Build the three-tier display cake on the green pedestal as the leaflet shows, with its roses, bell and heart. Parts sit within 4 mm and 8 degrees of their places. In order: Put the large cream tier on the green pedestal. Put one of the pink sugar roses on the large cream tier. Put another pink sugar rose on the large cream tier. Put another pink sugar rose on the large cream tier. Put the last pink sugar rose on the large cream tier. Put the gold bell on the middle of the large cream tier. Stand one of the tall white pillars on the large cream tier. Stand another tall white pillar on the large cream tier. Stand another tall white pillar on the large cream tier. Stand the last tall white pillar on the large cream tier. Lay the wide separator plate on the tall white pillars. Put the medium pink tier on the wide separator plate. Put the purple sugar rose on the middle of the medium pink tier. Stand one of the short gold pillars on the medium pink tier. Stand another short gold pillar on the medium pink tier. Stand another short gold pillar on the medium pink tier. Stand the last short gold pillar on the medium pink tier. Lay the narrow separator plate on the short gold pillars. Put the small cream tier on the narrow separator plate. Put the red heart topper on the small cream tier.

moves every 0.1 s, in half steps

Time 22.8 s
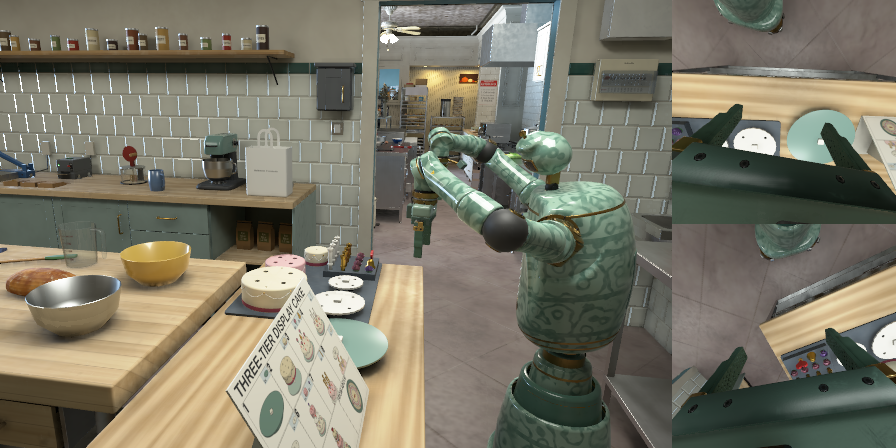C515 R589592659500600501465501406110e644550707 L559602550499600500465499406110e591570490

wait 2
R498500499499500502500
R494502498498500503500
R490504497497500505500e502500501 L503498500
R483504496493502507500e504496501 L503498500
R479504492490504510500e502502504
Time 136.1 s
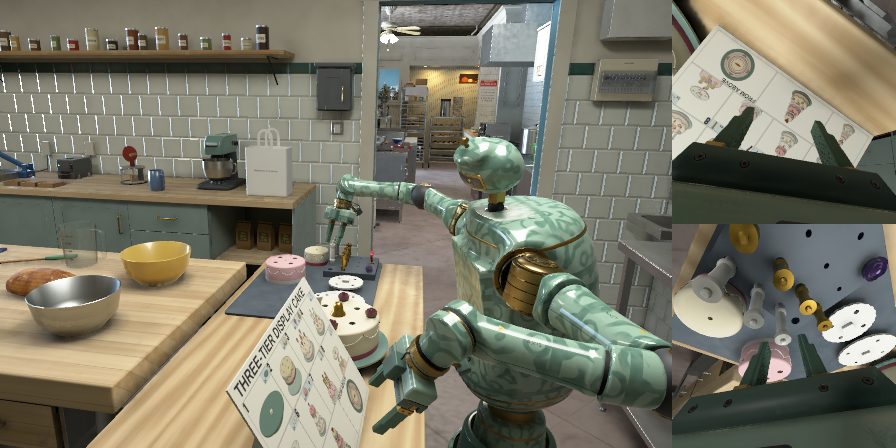C515 R496635668476593471577500436039e579587661 L520632425449582528502533406080e616594388

R502524501
R500516500
R500512500
R500508500
hold
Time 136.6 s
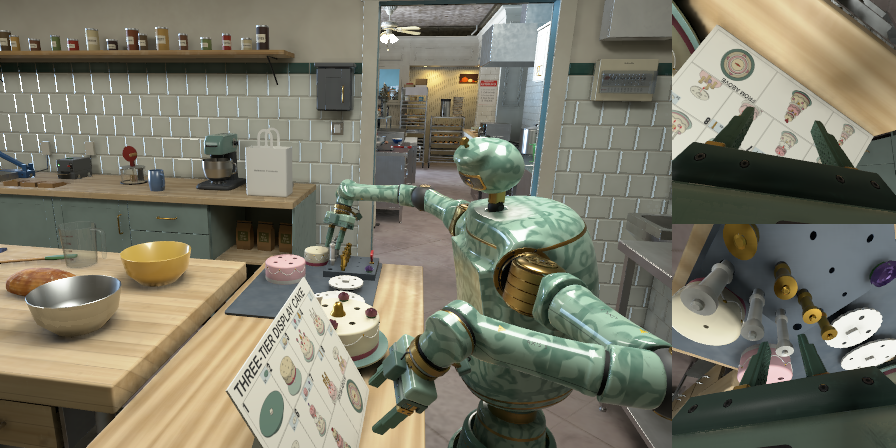C515 R496638668476593471577500436039e579588661 L520632425449582528502533406080e616594388

R503500500
R503500500500500500461
hold
hold
R500498500
hold
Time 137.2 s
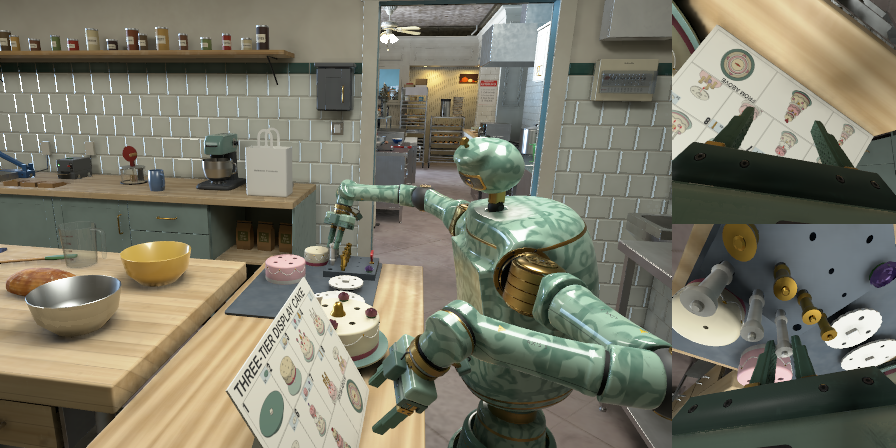C515 R497639668476593471577500436022e580588661 L520632425449582528502533406080e616594388

hold
R500490500
R500478500
R501466498
R502460494
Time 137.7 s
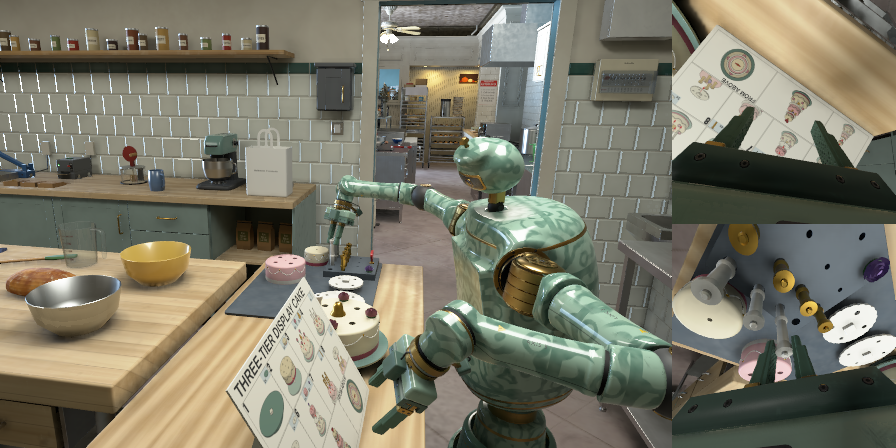C515 R497633668476593471577500436022e579587661 L520632425449582528502533406080e616594388

R500468468
R499478440
R499480416
R499478398
R500478394
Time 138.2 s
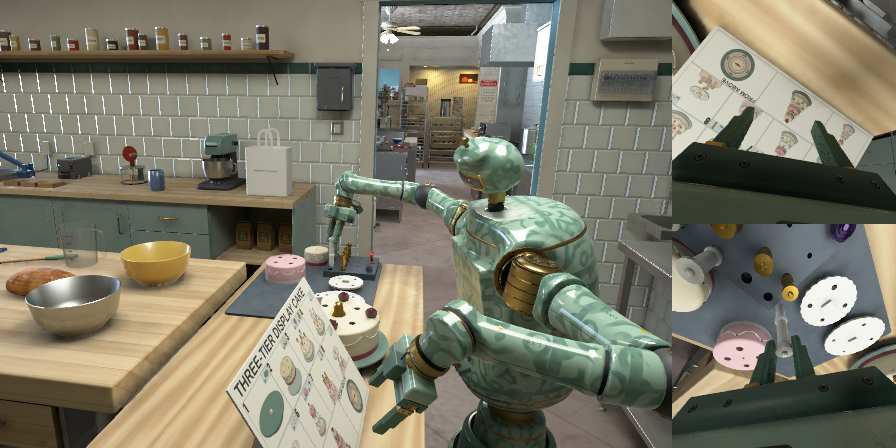C515 R496628651476593472577501436022e582586662 L520632425449582528502533406080e616594388

R500478394e494488498 Le502500501
R498478393e488482496 Le502500501
R498478393
R499478391
R499478391
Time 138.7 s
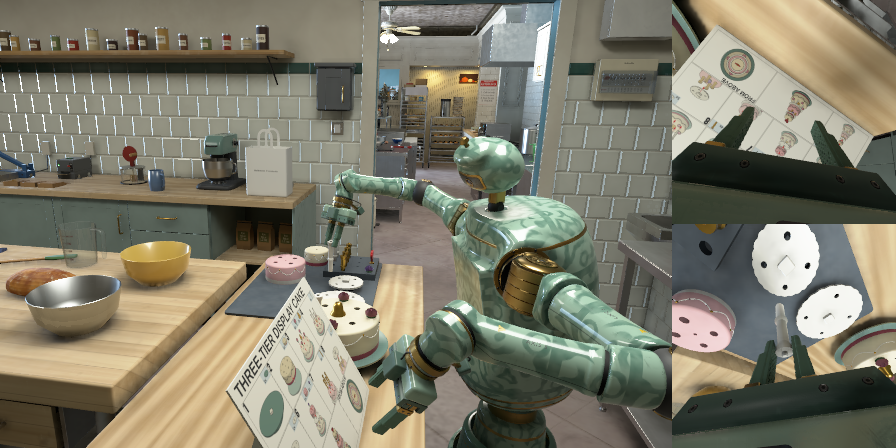C515 R496622622475593472577501436022e578583660 L520632425449582528502533406080e616594388

R500478394
R500478394e459466478
R498476393
R498476393
R500478394498500499500
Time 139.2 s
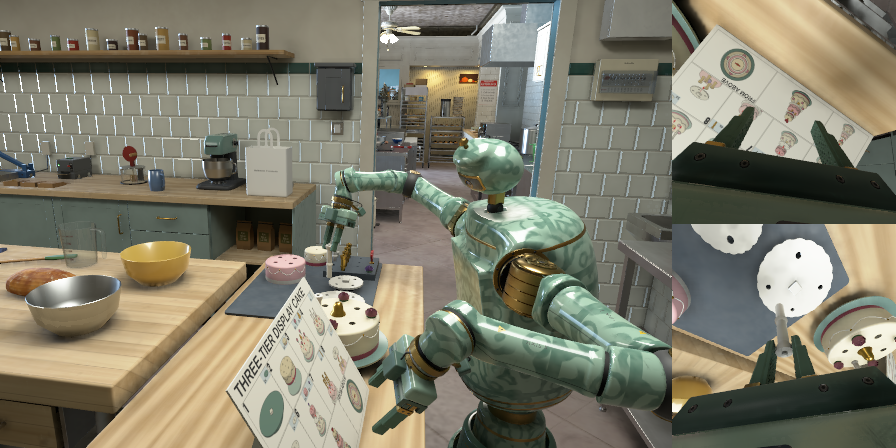C515 R495616590476593472577501436022e566574654 L520632425449582528502533406080e616595388

R498478396
R498478393
R498478396e450456447
R498476396e451452438
R500476394
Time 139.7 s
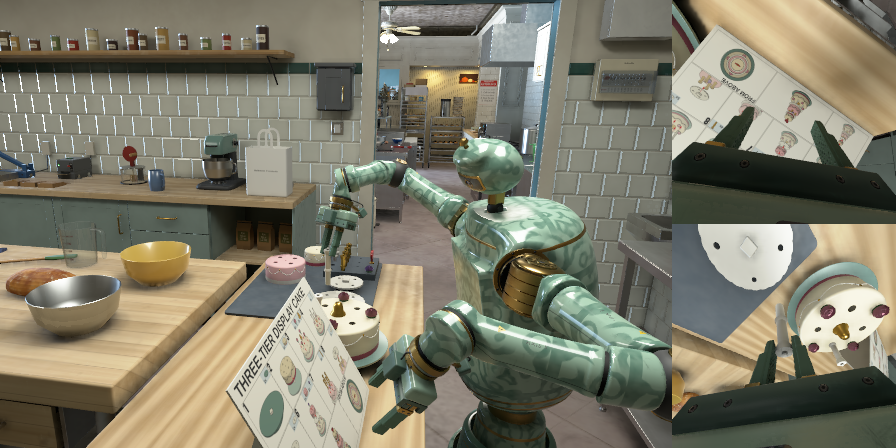C515 R495610561476593472576500436022e551563640 L520632425449582528502533406080e616595388

R498478393
R497478397
R497484407
R500492421
R498504447
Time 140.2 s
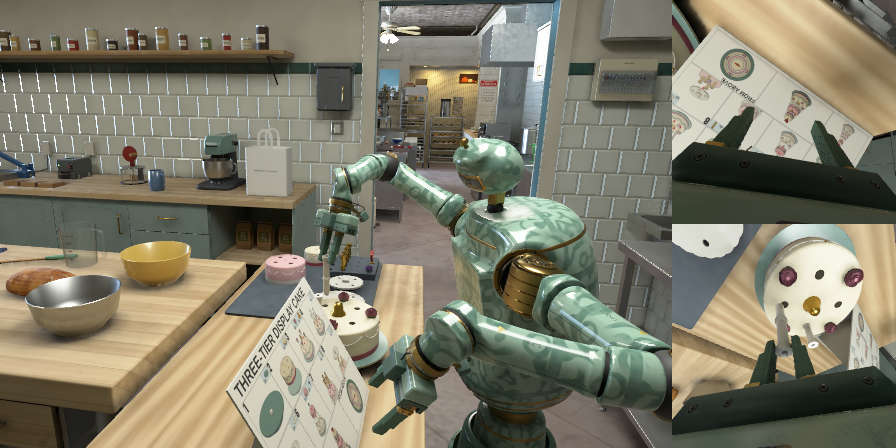C515 R495607537476593472577500436022e540555620 L520632425449582528502533406080e616595388

R499510467
R499512484
R501510496
hold
hold
hold
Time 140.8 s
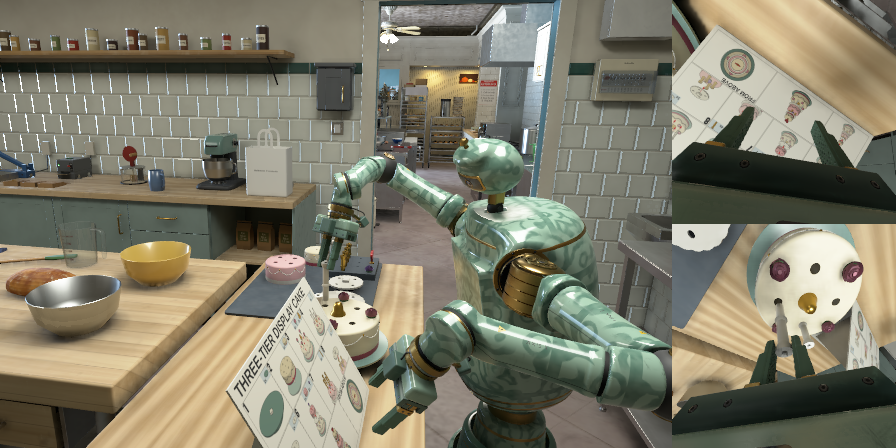C515 R495610534476593471577500436022e537555617 L520632425449582528502533406080e616595388

R500500500
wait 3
R502502501
R500508500
R499512502501502498500
R499512502
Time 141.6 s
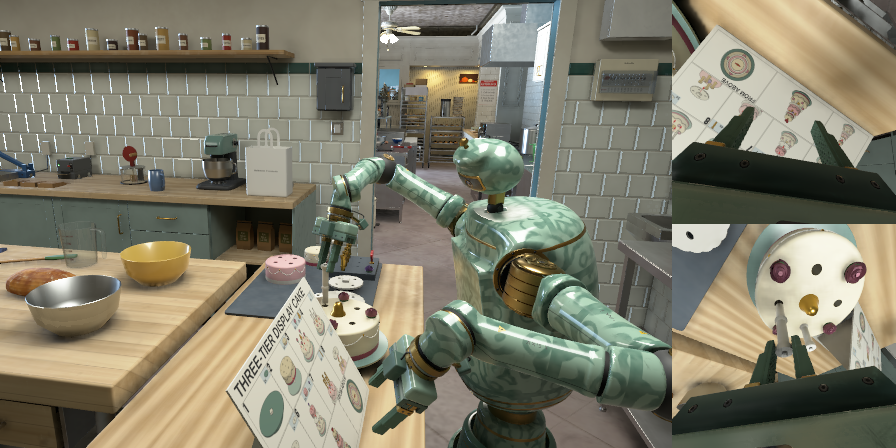C515 R494612534476593472576500435022e537556617 L520632425449582528502533406080e616595388

R500512500503500500500
R502512501
R502512501
R502510501
hold
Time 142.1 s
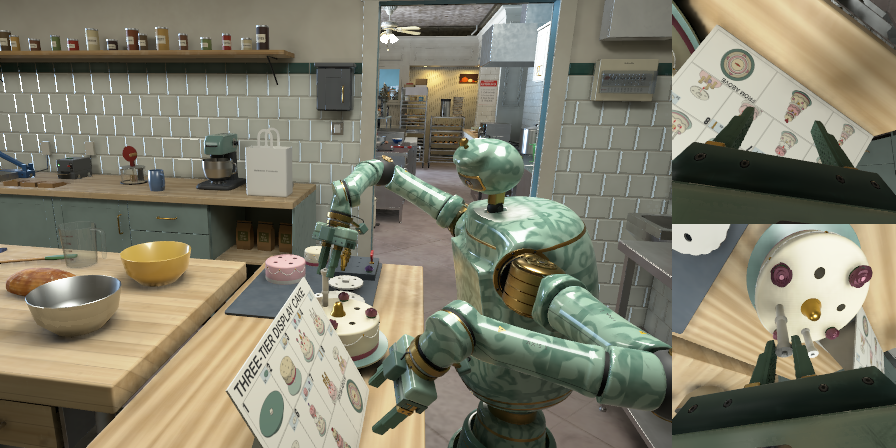C515 R494615534476593473576501435022e536557616 L520632425449582528502533406080e616595388

hold
hold
R500506500
R500516500
R500526500
R502530501e496508499
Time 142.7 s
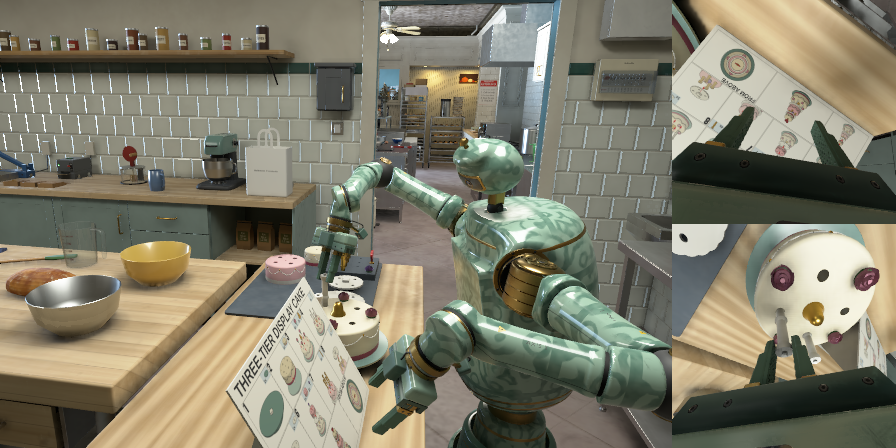C515 R494619534476593473576501435022e535559616 L520632425449582528502533406080e616595388

R502526501
R502518501
R502512501
R502508501500500500514
hold
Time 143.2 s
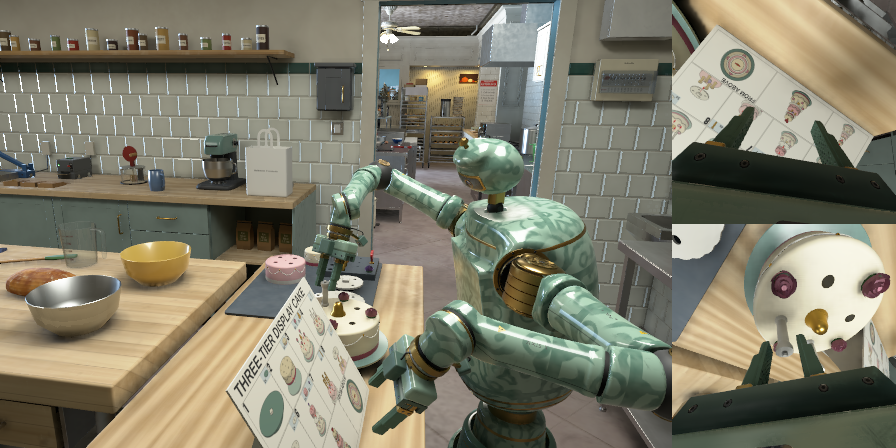C515 R494623534476593473576501435036e534561616 L520632425449582528502533406080e616595388

hold
R500500500
hold
hold
hold
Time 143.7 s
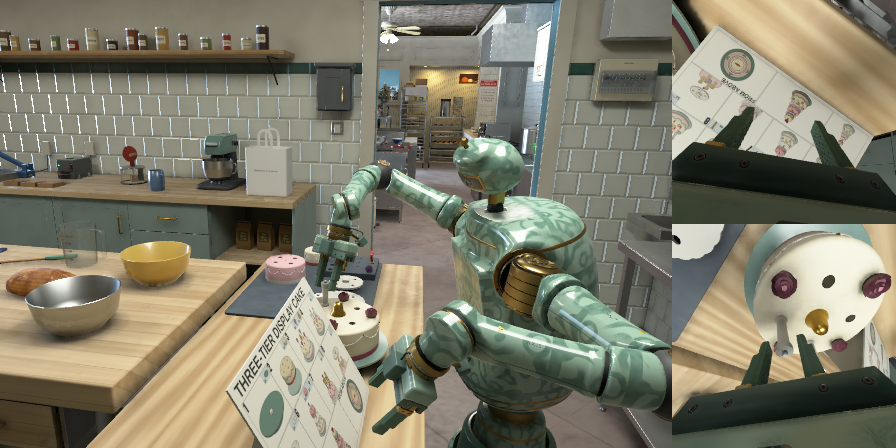C515 R494624534476593473576501435036e534561616 L520632425449582528502533406080e616595388

R502490501
R502482501
R500472500
R500466503
R501464523
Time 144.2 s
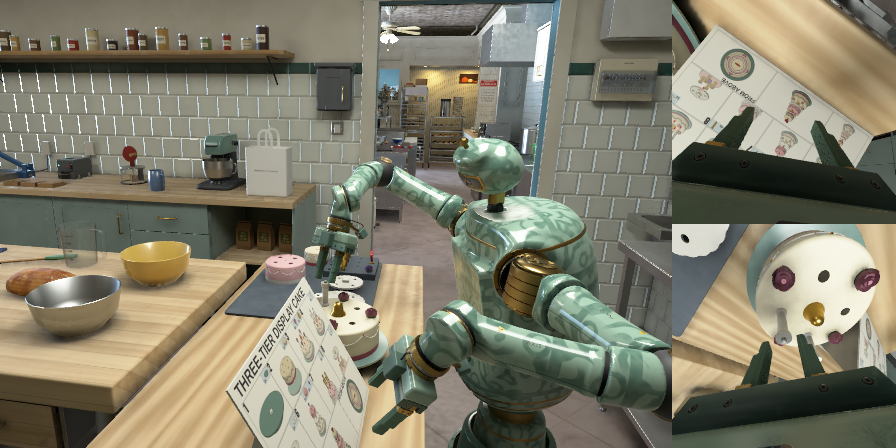C515 R494617535476593473576501435036e536558617 L520632425449582528502533406080e616595388

R502468548
R504482577
R505498597
R506508605
R505512607500500500500
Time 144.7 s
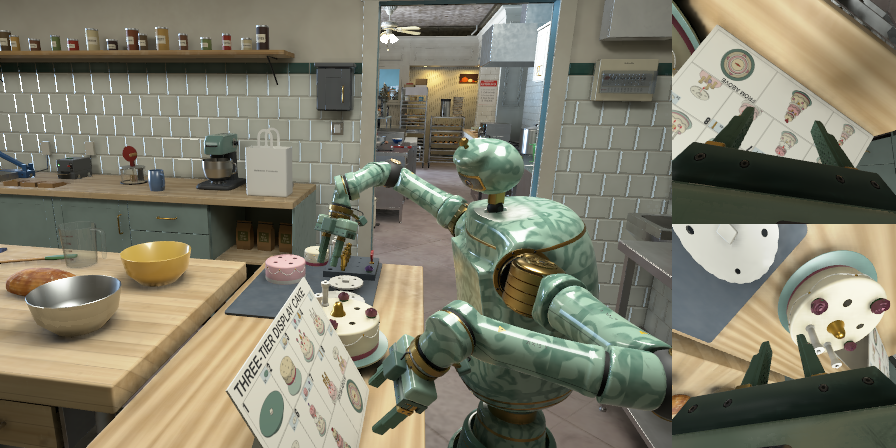C515 R495615558476593472576501435036e545562634 L520632425449582528502533406080e616595388

R506514605e556530570
R505514607
R505512607
R504512608
R505514607500500500500
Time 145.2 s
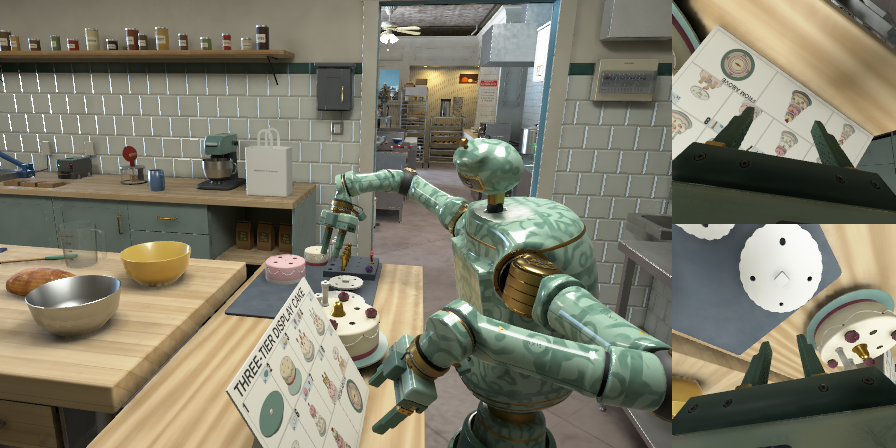C515 R496618587476593472576500435036e561572651 L520632425449582528502533406080e616595388

R505514607
R503512606
R502512607
R504512608
R504512608
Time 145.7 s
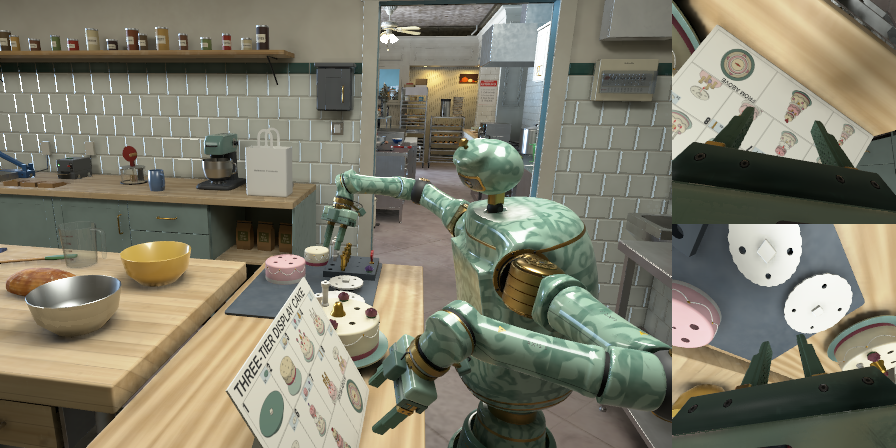C515 R497621616476593471577500436036e576581660 L520632425449582528502533406080e616595388

R504512608
R503514606500500500500
R503512606e521508508
R504512608e514504505
R505512607e507504505
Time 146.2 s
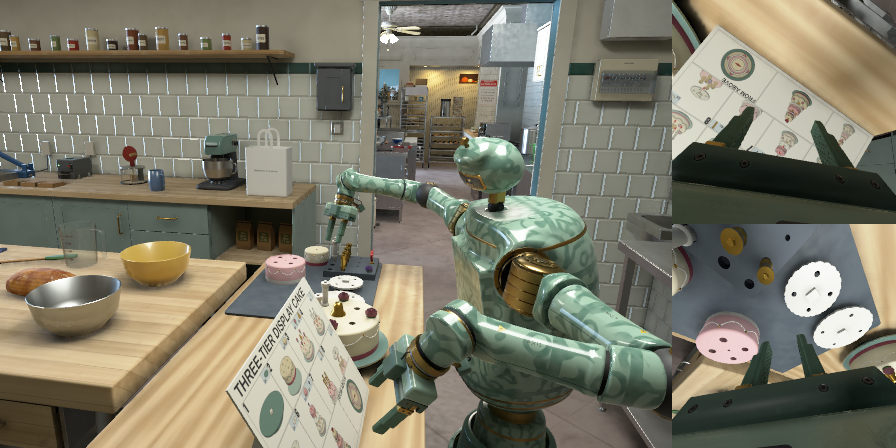C515 R498625645476593471577499436036e583585662 L520632425449582528502533406080e616594388

R504514608e499504502
R502512607e490500500
R502512604502500501500e481496496
R503510593e477494494
R503508578e471492492
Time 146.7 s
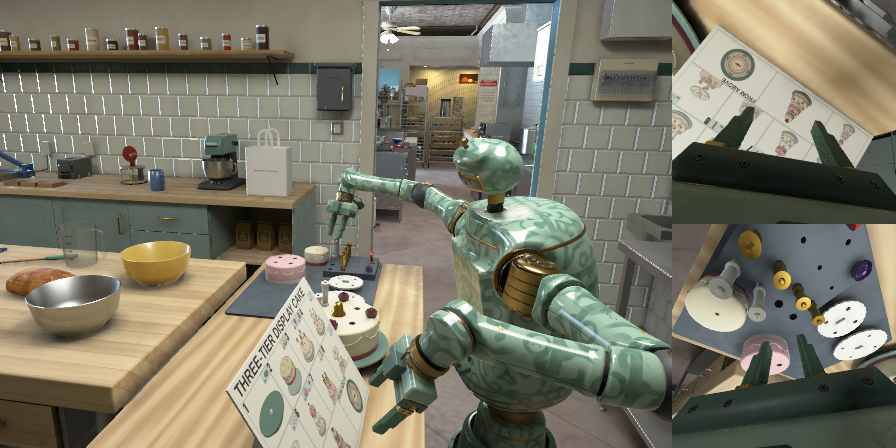C515 R498628672476592470577499436036e580585661 L520632425449582528502533406080e616595388

R501504557
R499502539
R500502524
R500500514
hold
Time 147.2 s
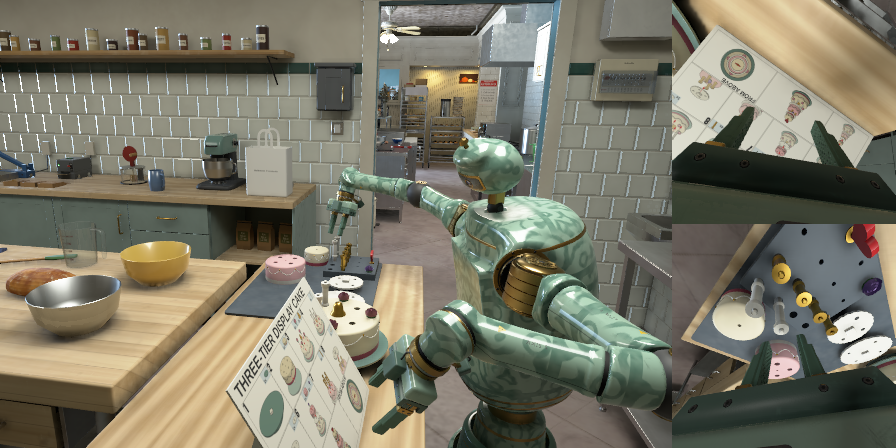C515 R499628680476592471577500436036e575584660 L520632425449582528502533406080e616595388

hold
hold
hold
hold
R500514500
R500530500
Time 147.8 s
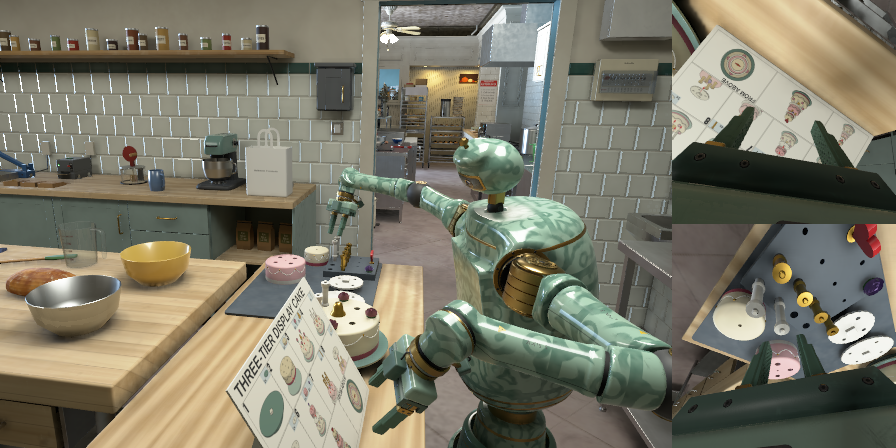C515 R498630680476593471577500436036e575585660 L520632425449582528502533406080e616595388

R500534500
R500530500
R502522501
R502516501
R502512501
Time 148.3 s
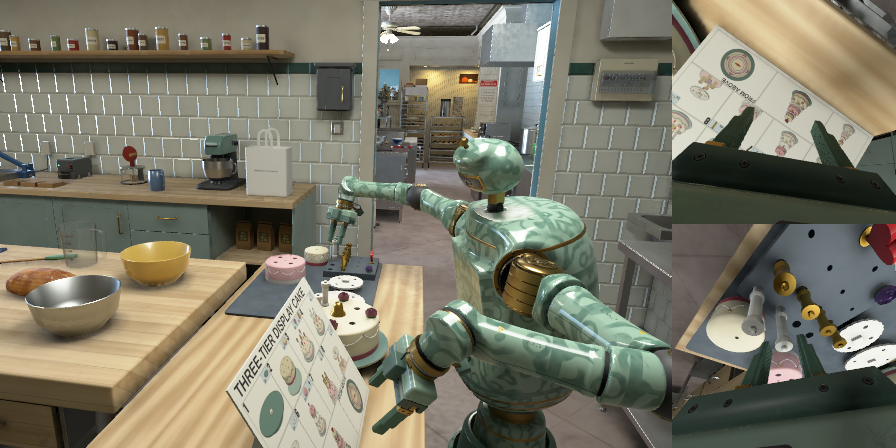C515 R498637680476593471577500436036e575587660 L520632425449582528502533406080e616595388

R502508501
hold
R500500500
R500500500500500500464
hold
